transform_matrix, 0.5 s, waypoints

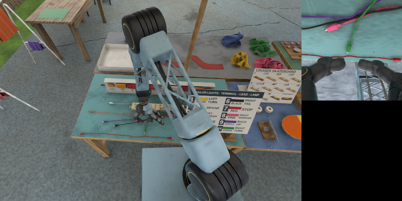R 461 228 939, -34 -3 -94, -3 -100 5, 23, tips 0 -24 157, 30 125 157, 0 22 160, -30 125 157. Base. Head -2 57. Camera 11 201 1908, 55 -2 -84, -3 -100 0
matrix: 0.939 -0.034 -0.341 0.461 -0.048 -0.998 -0.033 0.228 -0.339 0.047 -0.939 0.939; gripper: 0.023; thumb: 0.000 -0.024 0.157; index: 0.030 0.125 0.157; middle: 0.000 0.022 0.160; ring: -0.030 0.125 0.157
base: 0.000 0.000 0.000
head: -0.028 0.988

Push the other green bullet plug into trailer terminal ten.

matrix: 0.938 -0.083 -0.338 0.449 -0.094 -0.995 -0.018 0.230 -0.335 0.049 -0.941 0.862; thumb: 0.000 -0.024 0.158; index: 0.030 0.124 0.157; ring: -0.030 0.125 0.156
head: -0.029 0.987
